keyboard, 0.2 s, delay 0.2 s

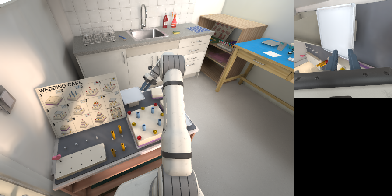R -26 597 720, -58 78 -25, 68 63 37, 24. Base. Camera 744, 0 69 72, 100 0 0

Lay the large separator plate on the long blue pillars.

> d1 f1 w5 k1 e1
